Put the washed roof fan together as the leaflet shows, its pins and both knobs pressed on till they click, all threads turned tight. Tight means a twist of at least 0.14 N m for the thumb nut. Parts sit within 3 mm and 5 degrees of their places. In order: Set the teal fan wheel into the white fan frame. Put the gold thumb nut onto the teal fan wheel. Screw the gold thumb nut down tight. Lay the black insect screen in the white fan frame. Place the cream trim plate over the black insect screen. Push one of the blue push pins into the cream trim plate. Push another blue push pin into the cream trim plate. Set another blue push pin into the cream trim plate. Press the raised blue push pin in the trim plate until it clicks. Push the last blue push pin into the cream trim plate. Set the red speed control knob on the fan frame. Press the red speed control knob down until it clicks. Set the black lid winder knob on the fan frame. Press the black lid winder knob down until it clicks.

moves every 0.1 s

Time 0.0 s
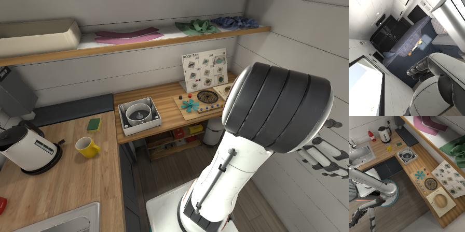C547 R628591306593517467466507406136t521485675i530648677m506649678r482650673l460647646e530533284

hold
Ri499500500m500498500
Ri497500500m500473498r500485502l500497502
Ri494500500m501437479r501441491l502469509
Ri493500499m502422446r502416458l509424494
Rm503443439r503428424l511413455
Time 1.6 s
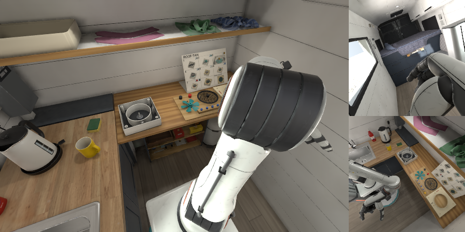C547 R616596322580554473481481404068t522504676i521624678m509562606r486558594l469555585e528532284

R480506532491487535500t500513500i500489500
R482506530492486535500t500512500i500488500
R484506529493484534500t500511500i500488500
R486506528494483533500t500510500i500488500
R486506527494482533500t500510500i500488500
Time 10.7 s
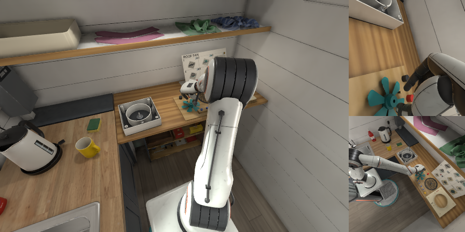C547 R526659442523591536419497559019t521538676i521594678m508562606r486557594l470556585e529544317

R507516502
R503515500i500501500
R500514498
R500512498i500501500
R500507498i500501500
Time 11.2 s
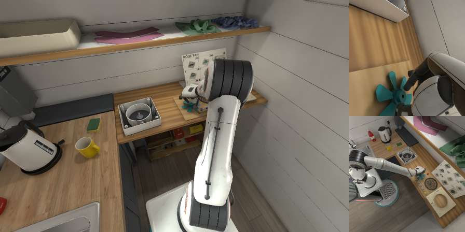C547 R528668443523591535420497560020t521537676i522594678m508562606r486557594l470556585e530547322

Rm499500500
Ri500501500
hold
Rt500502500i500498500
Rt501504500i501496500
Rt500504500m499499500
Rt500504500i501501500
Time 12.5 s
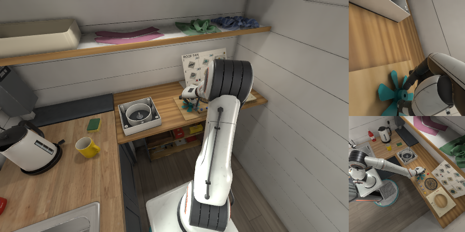C547 R528669442524591535420497560010t522547677i524595678m506562606r486557594l470556585e530547322

Rt500504500i499502500m500500499
Rt500502499i499498499m501500499l500500499
Rt500506497i499492498m501499495r500501496l501500496
Rm501500495r500500496
R500497499r500500496l501501496
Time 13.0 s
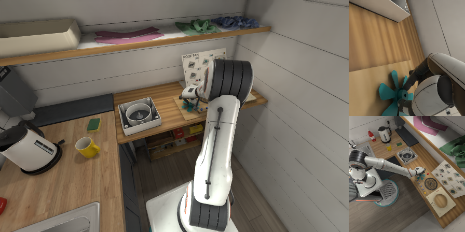C547 R528669442524591535420497560008t521548676i523594677m508562601r486557590l470556581e530547322

R500488499t501507499m501500496r500500496l501501496
R497477499i499494499m501500496r500500496
R487470495500498500500t501508498i500493498m501500496r500500496l501501497
R474468490500496500500t501509497i500491498m501500496r499501496l500501497
R462471485500494500500t501511496i501489497m500500496r499501496l500501497
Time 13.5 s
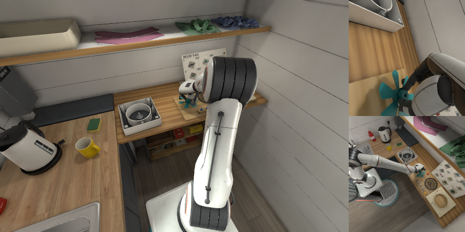C547 R520656440522590537418497557008t521549676i522594677m509562595r486557584l470558576e528543315

R452474482500492500500t501513496i501488497m500500496r499501496l500501497
R447477481500490500500t501514496i502486496m500500496r500501497l500501497
R445480480500489500500t501515496i502484496m500501496r500502498
R445483480499489500500r500502498
R445486480499488501500t500516495i502484496m500502498l500501499
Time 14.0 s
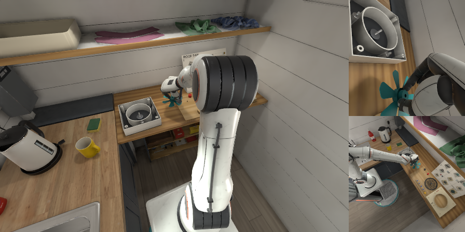C547 R491645430516590540409498541007t521549676i522593677m509563589r486559580l469559573e521538305

R445489480500488501500i502484496r499502499
R444490480500488501500
R444492480499488501500
R444495480499488501500
R444499480500489501500
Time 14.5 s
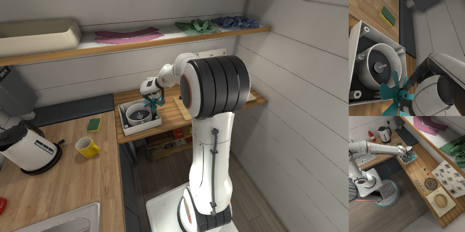C547 R460642419507590542402498520008t520550676i522593678m509564589r485561580l469560572e515536301

R444503480500490501500
R448511481500491501500
R456518484500493501500
R472521489500495502500
R487519495500497502500
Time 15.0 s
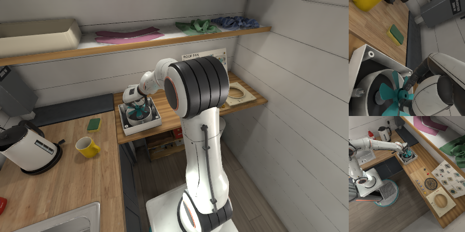C547 R438649411502590543400498507008t520550676i522593678m509564589r485561580l469560572e508539304

R497512498
R501504499500499501500
hold
hold
hold
hold
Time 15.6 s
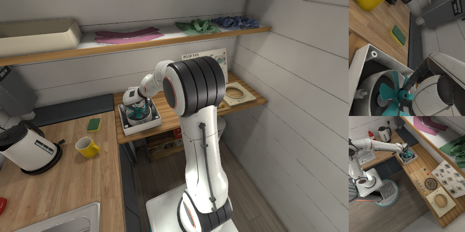C547 R437652411500590543400497506008t520550676i522593678m509564589r485561580l469560572e507539306

R502499500
hold
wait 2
R501500500
R502502501499500501500
R502503501
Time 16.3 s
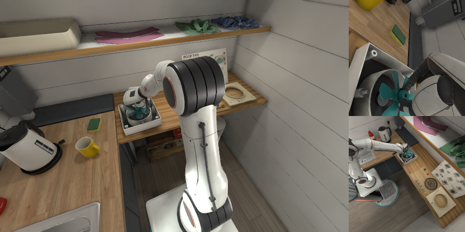C547 R437652411500591542400497506008t520550676i522593678m509564589r485561580l469560572e507540307

R502504501500500501500
R502504500500500501500
R502505499
R501504499t500515495i502483495r500501499
R500505499
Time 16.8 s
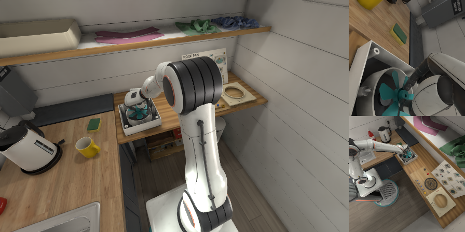C547 R438655412499591542400496506008t520550676i522593678m509564589r485561580l469560572e507541308

R500505499
R501505499
R501504499
R501504499
R501505499
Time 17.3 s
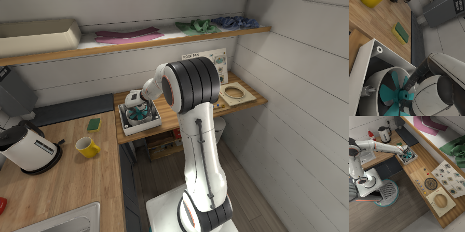C547 R438659412499591542400496506008t519549676i522593677m509564589r486561579l469560572e506541310

R501505499
R501504499
R501504500
R501504500
R501505499
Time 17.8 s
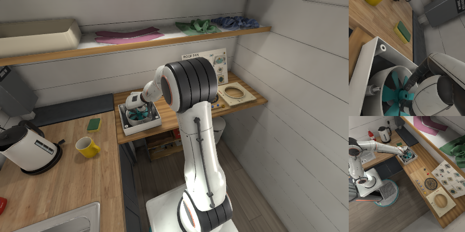C547 R438662412499591542400496506008t519549676i522593677m509564589r486561579l469560572e506542311

R501505499
R501505499
R501504499
R501504499
R501504499
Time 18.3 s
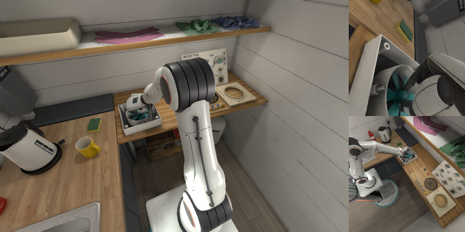C547 R438665412499591542400496506008t519549676i522593677m509564589r486561579l469560572e505543313

R501505499
R501505499
R501505499
R501503499
hold
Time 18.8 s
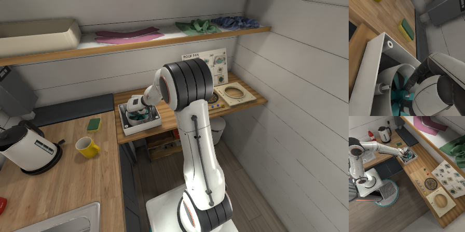C547 R438667412499591542400496506008t518549676i522593677m509564589r486561579l469560572e505544314

R501499499
hold
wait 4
Rt502509498i502491498
R501498499t500501500i500499500
Rt500499500i500501500
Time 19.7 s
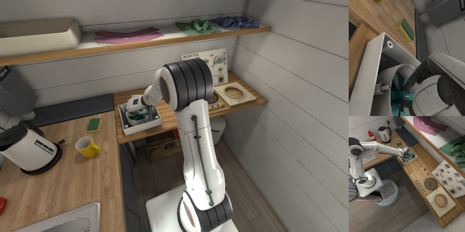C547 R438667412499591542400496506009t518549676i522593678m509564589r486561579l469560572e505544314

R501498499t500499500i500501500
R501497500t500498500i500502500
R501495500t500498500i500502500
R501488500t500496500i500504500
R501480499t501494500i500503500m500499503r500499502l500499502
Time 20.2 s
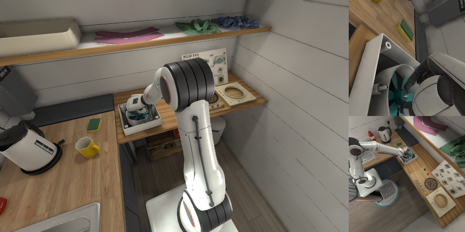C547 R438665412499591542400496506014t518545676i522597678m509564589r486561579l469560572e505543313

R506474500500501500500t502492500i500501500m500498509r500498506l501498505
R514473503499503500500t502493500m500497510r500495507l502495506
R532476507498506501500t502496500i500498500m500498511r500498508l501499506
R548481510497509502500t501498500m500500503l500499503
R559485511497511503500t501499500m500500503r500501505l500500502
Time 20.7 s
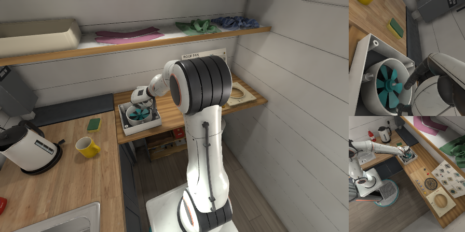C547 R450652415501592540401494514021t520537676i522598678m509561601r486558589l469557579e512539306

R562489512496513503500m500500503r500500503l500500502
R565492513496515503500m500500503r500500503l501500502
R564495512495516502500m500501503r500500502l501500502
R564497512495517502500r500499502l501500502
R565497514495518503500l500500502
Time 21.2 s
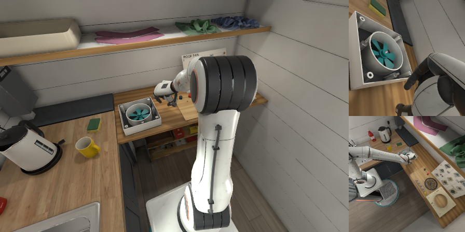C547 R484648421504595532409490541021t521537676i522597678m509562604r486558593l470556582e520537303

R565498513495519503500m499500501l500500502
R565499513495519502500
R563500513495519502500l501499501
R564501514495519503500
R564502514495519503500
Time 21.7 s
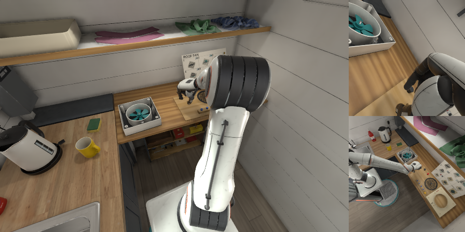C547 R519648429506598520430490570021t521537676i522597678m509562605r486557594l470555584e528539307

R564503513495519502500
R564504513495519502500
R565505513496519503500
R565507513496517502500
R563508513496516502500
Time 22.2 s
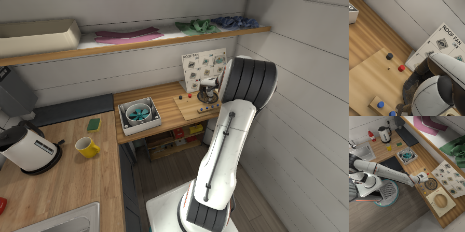C547 R553651436504600508457494590021t521537676i522597678m509562605r486557594l470555584e538544315

R565511514496516502500
R562514512497514501500
R558519511498512501500
R552523510498511501500
R536524507499508500500
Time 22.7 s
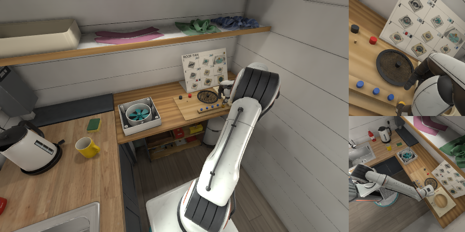C547 R585660442499600500481500598021t521537676i522597678m509562605r486557594l470555584e552556326

R518520504500504499500
R506512501
R501504500
hold
hold
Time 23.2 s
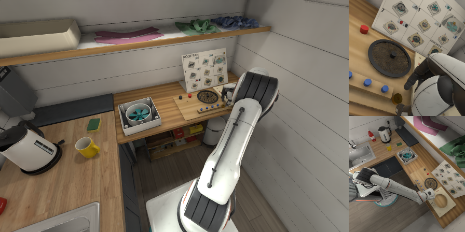C547 R590666443500600500485500599021t521537676i522597678m509562605r486557594l470555584e554560329

hold
hold
R498499499
hold
hold
R499498498
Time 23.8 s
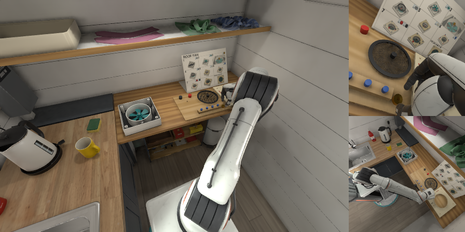C547 R590666443500600500485500599021t521537676i522597678m509562605r486557594l470555584e554560329

hold
R499499498t500502500i499499500
R499502498t501501500i500499500
R498503497500501500500t501507499i500493499m500500498r500501498l500501498
R497504496t500499500i500501500m500500501r500501500l500501500
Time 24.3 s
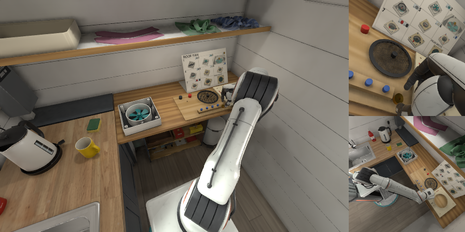C547 R590667443500600500485500599020t521538676i522597678m509561605r486557594l470555584e554560329

R497503497t500505499i500494499m500500499r500500499l500500499
R499504498t499498501i499501501m500501502r500500501l500499501
R499505499t500504499i500495499m500501499r500500499l501500500
R499505499t501511498i501489498m500500496r500500496l501501497
R499504499t500498500i500501500m500500501r500500501l500500501
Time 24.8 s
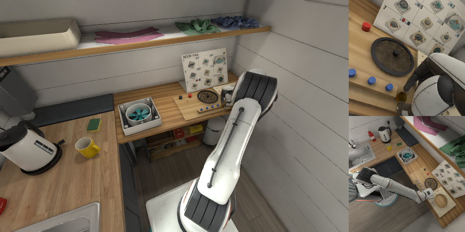C547 R589670442500600500486500599011t522544675i522590677m509562603r486557592l470556583e554560329

R499504499
R499504499t499491502
R499505498
R500505498i499501500
R499499499
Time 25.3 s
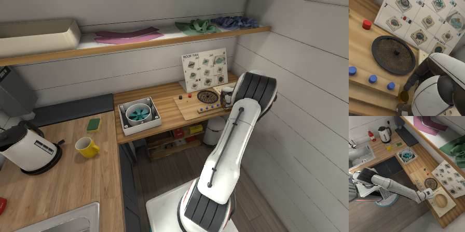C547 R589672443500600500486500599019t521538677i522594678m509562606r486557594l469555585e554561330

hold
R500499499
hold
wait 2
Rt500501500
Rt501506500i500497500
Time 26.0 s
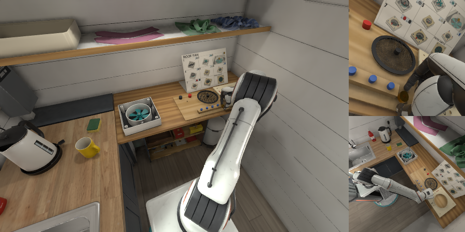C547 R589672443500600500486500599018t521538677i522594678m509562606r486557594l469555585e554561330

Rt500506500
Rt500505500i500496500
R499499498t500504500i501496500
Rt500504500i501496500m499500500
Rt500504500i501496500
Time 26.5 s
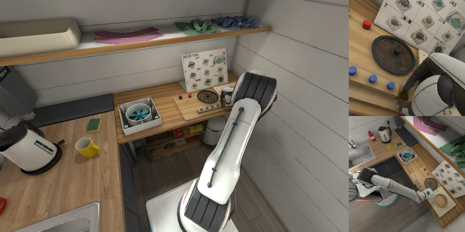C547 R589672442500600500486500599010t521545677i522591678m509562606r486557594l469555585e554561330

Rt500501500i499499500
Rt501505498i500494498m501500498r500500498l501500498
Rt501510497i500490497m501500495r500500496l501501496
Rt501512496i501488496r500500496
R499492499t501512497m500500495r500500496l501501496
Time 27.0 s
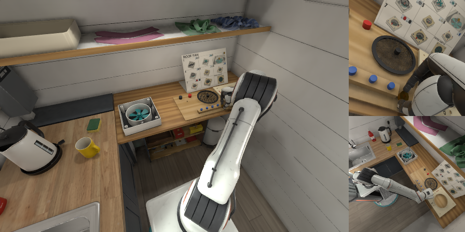C547 R589672442500600500486500599007t522547676i522589678m509562601r486557590l470556581e554561330

R498481499500499500500m500500495r500500496l501501496
R488471497500497500500r500500496
R473467494500496500500m500500496r500501496l500501497
R457471491500494500500m500500496r500501496l500501497
R448476490500492500500
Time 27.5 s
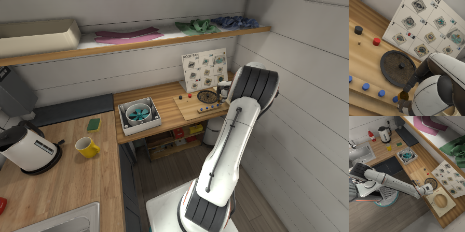C547 R576658440500600501478499598008t522546676i522588677m509562594r486558584l470558576e548553324

R442481489499490500500m500500496r499501496l500501497
R440484488499489501500m500500496l500501497
R439488488499489501500
R439490488500488501500m500502498r500502498
R440491488500488501500
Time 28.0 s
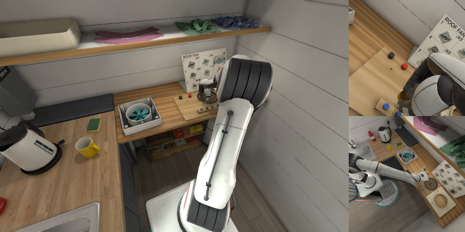C547 R544652434501600501459500591008t522547676i522589677m510563590r486559580l469559573e536544316

R440492488499487501500
R438493488499486501500
R440495488500486501500
R440496488500486501500
R440496488500486501500
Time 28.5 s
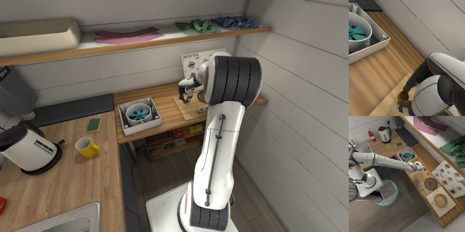C547 R512649428501600501437500578008t522547676i522589677m510564589r486560580l469559572e527541312

R439497488499486501500
R440498488499487502500
R440499489500487502500
R440500488500487501500
R440501488500488501500
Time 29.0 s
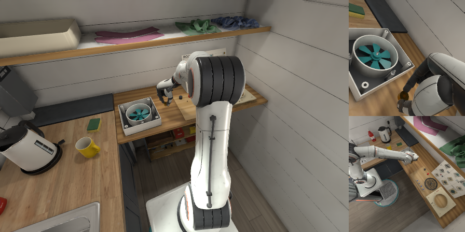C547 R482649422501600500422501562008t522547676i522589677m510564589r486560580l469559572e519541312

R439502488500489501500
R441503488500490501500
R440505488500490502500
R442508489500491502500
R446511490500492501500t500512496r499501499
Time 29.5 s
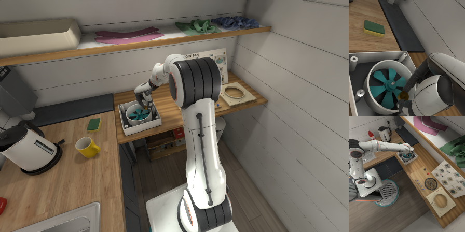C547 R447652415501600500410501544008t522547676i522589677m510564589r486560580l469559572e509544316

R458513492500494501500
R473515494
R488511497501499502500
hold
hold
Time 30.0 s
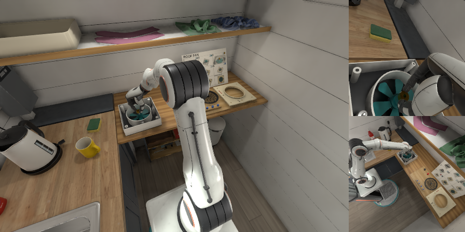C547 R437658413501600500408500540008t521547676i522589677m510564589r485561579l469559572e504547319

R502499501500500501500
hold
hold
R500501500
R500503501500500501500
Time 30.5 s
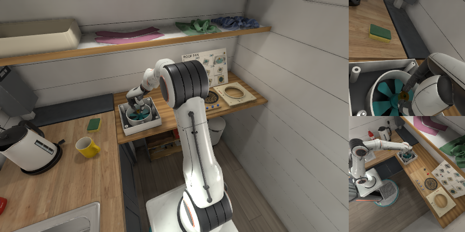C547 R437659413500600500408500540008t521547676i522589677m510564589r485561579l469559572e504547319

R501504502
R501504501
R501505499
R501505499
R501505499
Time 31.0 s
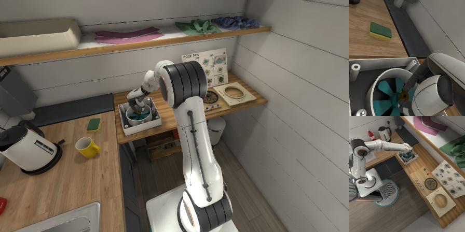C547 R437662414499600500408499540008t521547676i522589677m510564589r485561579l469559572e504548321

R501505499
R501504499
R501499499
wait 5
Rt501507498i501494498m500500501r500500501l500500501
Rt500498500i500502500m500500503r500499502l500499502
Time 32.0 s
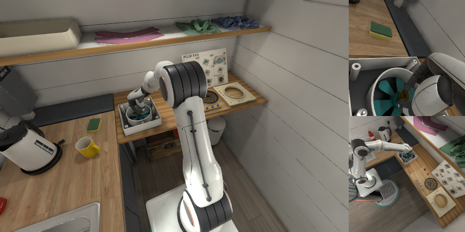C547 R437662414499600500408499540008t521547676i522589677m510564590r485560580l469559572e503549321

Rt499495500i500505500m500499504r500499503l501499503
Rt494496500i505503500m500499504r500499503l501499503
Rt488501500i512499500m500500503r500500503
Rt484507500i516494500m500500503r500500503l501500502
Rt486509500i514492500l501500502
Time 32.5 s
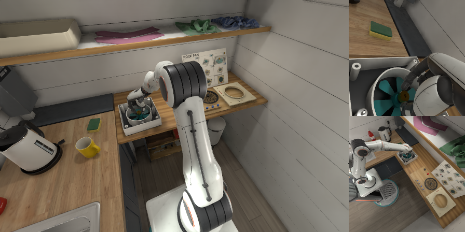C547 R437662414499600500408499540010t509545676i533591677m510564595r486559584l469558576e503549321

Rt493509500i506492500m500500502
Rt502509500i499491499r500499501l500500501
Rt507510499i494490498m500500502r500499501l500500501
Rt509506499i495493498
Ri496495498r500500501l501500501
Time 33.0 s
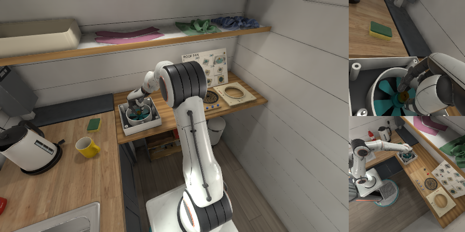C547 R437662414499600500408499540000t504554676i537581677m510563598r486558586l469558578e503549321

Rt509504499i496496498
Rt510504499i495496498r500500501
Rt511504499i494497498
Rt512505498i493496497m500500501
Rt513506498i493495498
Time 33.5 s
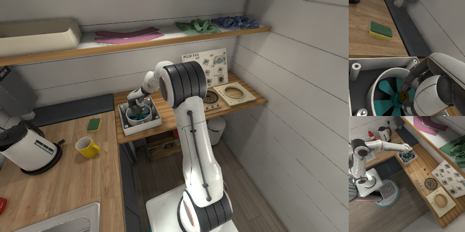C547 R437662414499600500408499540004t509549676i531587678m510563598r486559587l469558579e503549321

Rt512507498i493494498l500500501
Rt511508498i495492498
Rt506500499i496500499
Rt503498499i498502499
Rt502496499i500504499
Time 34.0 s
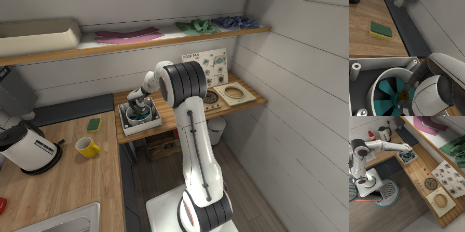C547 R437662414499600500408499540010t520545676i522590677m510563599r486558588l469558580e503549321

Rt498497500i503503500
Rt491500500i509500500
Rt485505500i514495500
Rt484509500i515492500
Rt490509500i509492500
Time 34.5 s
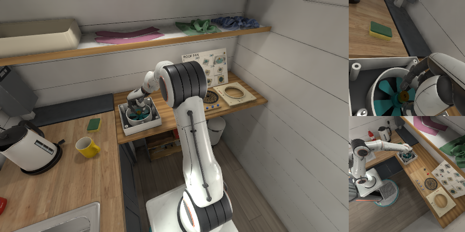C547 R437662414499600500408499540008t506547676i536589677m510563599r486558588l469558580e503549321

Rt499509500i502492500
Rt505510499i496491498
Rt508509499i495491498
Rt508506499i496494498
Rt508505499i496495498
